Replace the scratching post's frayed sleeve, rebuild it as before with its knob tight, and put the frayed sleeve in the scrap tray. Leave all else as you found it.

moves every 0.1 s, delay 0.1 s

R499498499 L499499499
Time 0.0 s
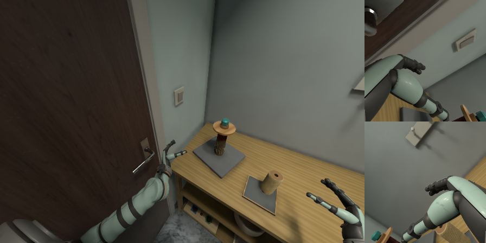C534 R604596294461489591592504540081t513490603i518589604m503590605e586621176 L497608353579483559557487419081t513510603i518411604m503411605e419628265 E522532

E490503
R500499500 E464510
R500499500 L500498500 E432519
E408525
E402527
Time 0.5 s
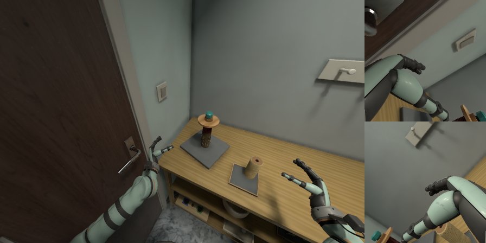C537 R591595312445489583583504555081t513490603i518589604m503590605e594620192 L475607350568483572571487430081t513510603i518411604m503411605e414626250 E512534

E417523
E448515
hold
hold
hold
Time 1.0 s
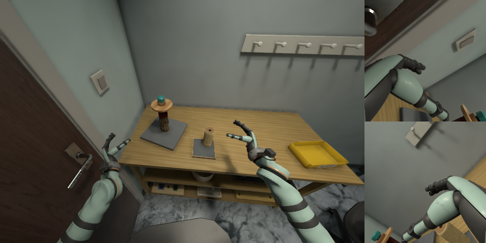C543 R557593338420489560559504580081t513490603i518589604m503590605e600618227 L435605335539483590590487459081t513510603i518411604m503411605e412624221 E492540

hold
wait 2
R500497499 L500498499
R500492499e491499498 L500492499e489489504
R500483499e484495497 L500483499e481476507
R499477499e482489497 L499477499e482469507
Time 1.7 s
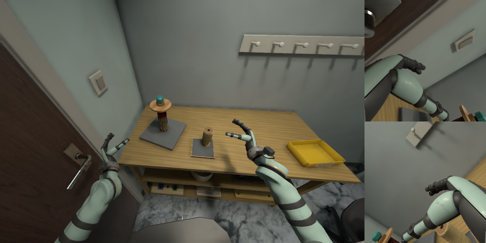C542 R556593338420488559559504580081t513490603i518589604m503590605e599620227 L434605335539483591590487459081t513510603i518411604m503411605e409624222 E492540

R499478499e484486497 L499478499e485469506
R499482499e486486497 L500482499e489472505
R499496499e504500501 L500499500
Re509496502
hold
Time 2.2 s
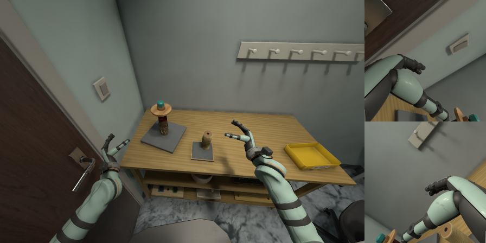C542 R556593340420489559559504580081t513490603i518589604m503590605e593622229 L434605337539483591590487459081t513510603i518411604m503411605e405622225 E492540

hold
hold
hold
Le514507494
Le526512490
Le526512490
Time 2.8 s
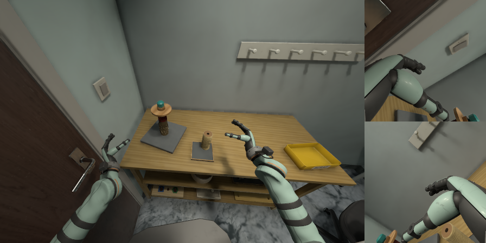C542 R556593340420489559559504580081t513490603i518589604m503590605e594622229 L434605337539483591590486459081t513510603i518411604m503411605e411624223 E492540

hold
L500499499
hold
hold
E508500
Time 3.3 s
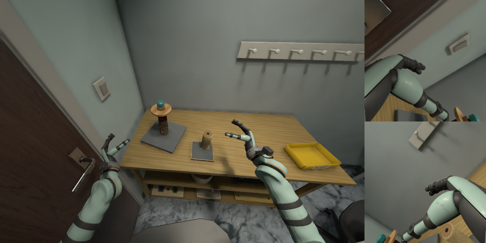C542 R556593340420489559559504580081t513490603i518589604m503590605e594622229 L434605337539483591590487459081t513510603i518411604m503411605e414625222 E492540

E531500
E564500
E595500
E614500
E615500
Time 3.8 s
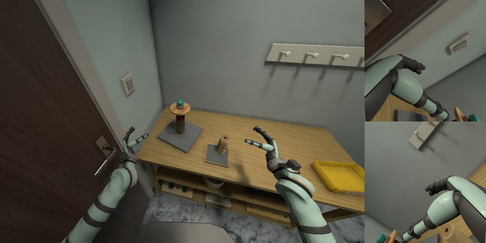C542 R579593325435489575575504566081t513490603i518589604m503590605e592622208 L460605349558483580579487440081t513510603i518411604m503411605e415625241 E505540

L499498499500500499500 E599500
E567500
hold
L500499500
hold
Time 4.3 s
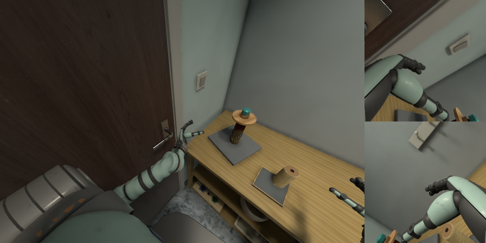C541 R615593278478489597597504523081t513490603i518589604m503590605e572622168 L520605354588483544542486410081t513510603i518411604m503411605e430626280 E533540

hold
hold
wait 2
B501497496
B505490487
B509481474
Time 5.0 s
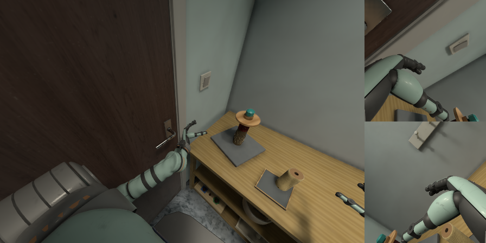C541 R616593277479489597597504522081t513490603i518589604m503590605e572622167 L522605354589483543541486410081t513510603i518411604m503411605e432626280 E533540

B512473462
B515465452
B518457443
B521452435
B522448429
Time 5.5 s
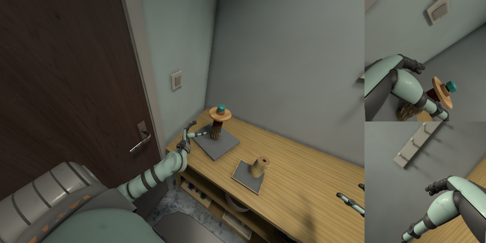C541 R616593276479489597597504522081t513490603i518589604m503590605e574622164 L522605354589483543541486410081t513510603i518411604m503411605e436626281 E533540

B522445425
B522444424
B523444425
B522446427
B520450432
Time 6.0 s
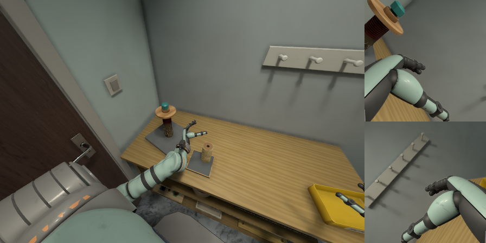C541 R616593276479489597597504522081t513490603i518589604m503590605e573622164 L521605354589483543541486410081t513510603i518411604m503411605e435626281 E533540

B519455439
B517461447
B514468457
B510477468
B506486480
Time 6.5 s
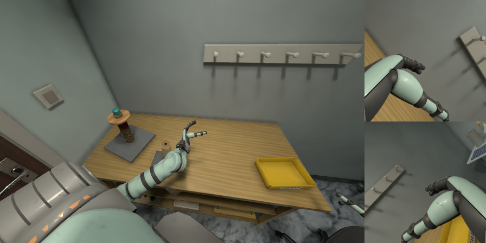C541 R615593277479488597597504522081t513490603i518589604m503590605e570622167 L521605354589483543541486410081t513510603i518411604m503411605e431626281 E533540

B503494492
hold
hold
hold
hold
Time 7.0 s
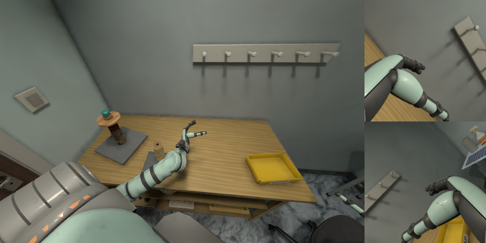C541 R616592277479489597597504522081t513490603i518589604m503590605e572622167 L522605354589483543541486410081t513510603i518411604m503411605e432626280 E533540

hold
hold
hold
hold
hold
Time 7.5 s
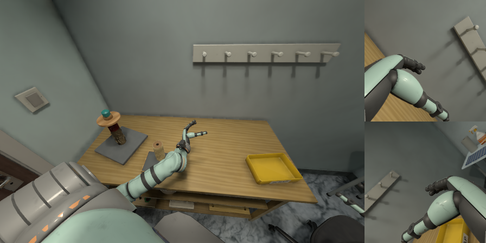C541 R616593277479489597597504522081t513490603i518589604m503590605e571622168 L522605354589483543541486410081t513510603i518411604m503411605e431626280 E533540

L499498501501500500500
L497496503503501501500
L495493507506502503500e495498503
L492490511510504505500e494497503
L489488514513505507500e491496505
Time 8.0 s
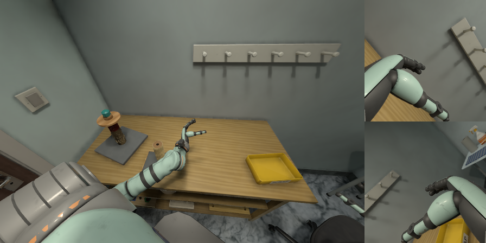C541 R616593277479489597597504522081t513490603i518589604m503590605e571622168 L521603356590482541540491409081t513510603i518411604m503411605e430625281 E533540

L486486515515506509500e488494506
L483485516517508511500e487493507
L480486516518510513500e485491508
L477488515519511516500
L473489514519512519500
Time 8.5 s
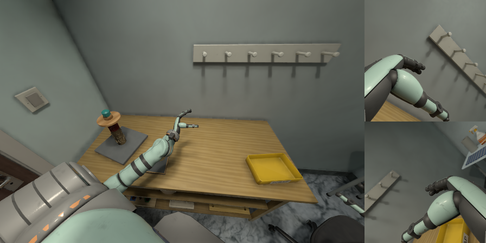C541 R616593277479489597597504522081t513490603i518589604m503590605e572622167 L513597364597490523525525406081t513510603i518411604m503411605e423621285 E533540

L468491513518513522500
L463494511516513525500e479484511
L458497509514512527500e479483511
L452499508513512529500e480482510
L445500506511511531500e481480510
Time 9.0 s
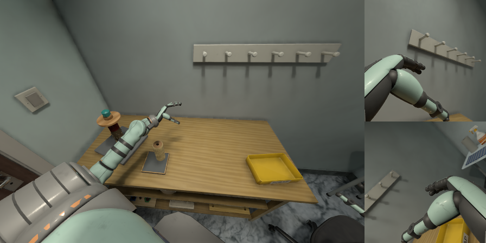C541 R616593276479489597597504522081t513490603i518589604m503590605e572622167 L495595370596528502485557419081t513510603i518411604m503410605e413613291 E533540

L439500504508509532500e481479509
L435499502506507532500e482479508
L431497500504506532500e483479508
L430494497503504531500e485479507
L430491495502502530500e486479506
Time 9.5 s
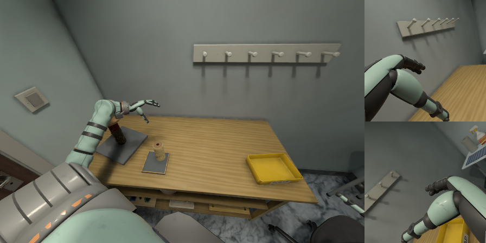C541 R616593276479489597597504522081t513490603i518589604m503590605e572622167 L455596373560580497439543434081t513510603i518411604m503410605e402600296 E533540

L432489494501501528500e487480506
L437488492500500525500e489482505
L444487491500499523500e491484504
L451487491500498520500e492485503
L459488492500498516500e494488502
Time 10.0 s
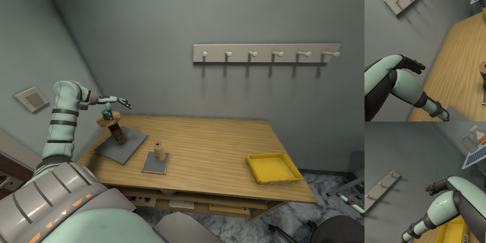C541 R616592277479489597597504522081t513490603i518589604m503590605e572622167 L422592371521598499426515435081t513510603i518411604m503410605e397593298 E533540

L469489493500498513500e495490502
L479492495500499509500e497493502
L489495497499500505500e498496501
hold
L501498499500500501500
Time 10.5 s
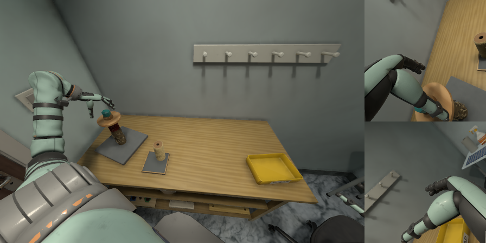C541 R616593277479489597597504522081t513490603i518589604m503590605e572622167 L405588369501600500426501433081t513510603i518411604m503410605e395588299 E533540

hold
hold
hold
hold
L502497498
hold
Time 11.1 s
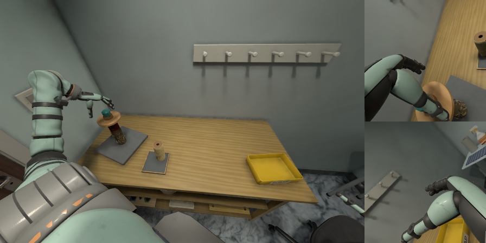C541 R616593277479489597597504522081t513490603i518589604m503590605e572622167 L405587368500600500426500433081t513510603i518411604m503410605e395588299 E533540

hold
L501498499
hold
Lt500499500i500501500m500502500
L498497505t500497501i500502501m500501500
L494495513t500484504i500510503m500506501
L490494522t500498501i500502501m500503500
L486493530
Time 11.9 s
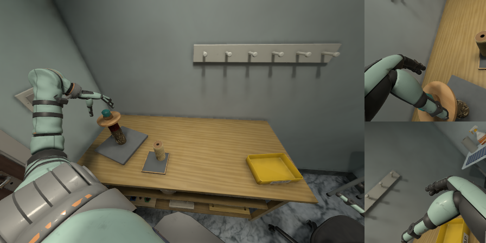C541 R616593277479489597597504522081t513490603i518589604m503590605e572622167 L403586372501600500426500433075t513503605i518416606m503414606e396585304 E533540

L489497525e512488524
L494502514
L498509505
L500513500
L500509499
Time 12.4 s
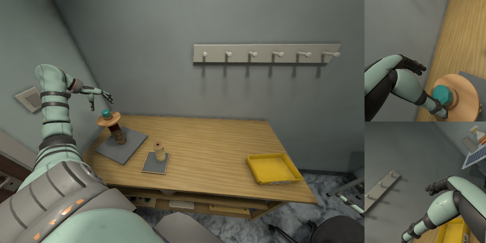C541 R616593276479489597597504522081t513490603i518589604m503590605e572622167 L399588382501600500426500433080t513507604i518414605m503415605e400582310 E533540

L500503499
hold
hold
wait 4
L501497499
hold
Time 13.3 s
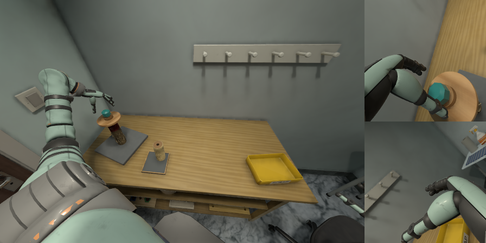C541 R616593277479489597597504522081t513490603i518589604m503590605e572622167 L399591382500600500426500433080t513507604i518414605m503415605e401584310 E533540

hold
L500502499t500499500m500502500
L499507499500500501500t500493500i500505500m500507500
L498511499t500489500i500510500m500512500
L498513500500499500500t500490500i500510500m500512500
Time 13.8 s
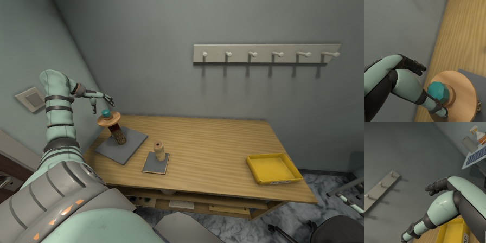C541 R616593277479489597597504522081t513490603i518589604m503590605e572622167 L399594382500600500426500433071t513502605i518418606m504419605e402586310 E533540

L498511500t500492499i500509499m500512500e507509501
L499509499t500490500i500510500m500512500
L500504499t500489500i500511500m500512500
Lt500489500i500512500m500510500
L501498499t500490500i500508500m500499500
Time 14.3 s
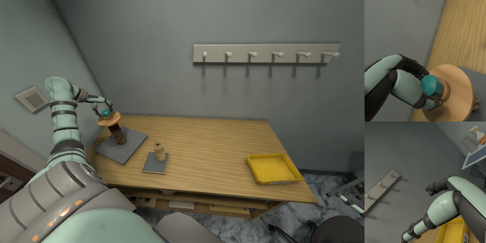C541 R616593277479489597597504522081t513490603i518589604m503590605e572622167 L398599382500600500427500432039t513487605i518434606m504436606e404589310 E533540

Lt500498499i500503499m500503499
Lt501487497i499508498m500506498
Lt502478494i499515496m500510497
Lt501482496i499513497m500509497
L500498498500497500500
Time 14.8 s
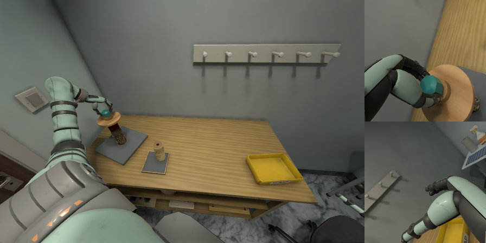C541 R616593277479489597597504522081t513490603i518589604m503590605e572622167 L398599382500600500427500432035t513485604i518437605m503437605e404589310 E533540

L500498499500479500500t501484497i500511498m501507498
L500498499500459501500t501483496i500512498m501508498e505524485
L499498499500451501500t501480495i500514497
L499498499500450500500t502477494i499516496m500510497e507520488
L499498499501449500500t502476493i499517496
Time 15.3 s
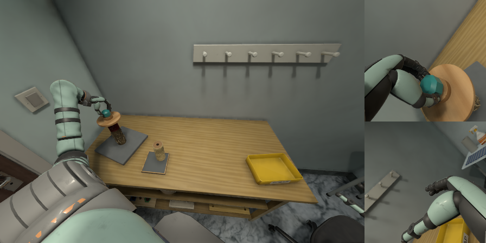C541 R616593277479489597597504522081t513490603i518589604m503590605e572622167 L397599383499600499487499401035t513484604i519437605m504437605e405598304 E533540

L499498499501453500500e509510500
L499498499500471500500
L499498499500489500500
hold
hold
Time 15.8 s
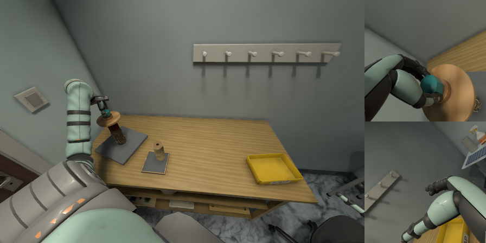C541 R616593276479489597597504522081t513490603i518589604m503590605e572622167 L397599383500600500533500406035t514485604i519437605m503437605e408601304 E533540

L499497498t500482496i499512497m500507498
Lt500494499i499504499m500502499
Lt500501500i500499500m500499500
Lt500501500i500499500m500499500
Lt500501500i500498500m500498500
L500497499t500502500i500498500m500498500
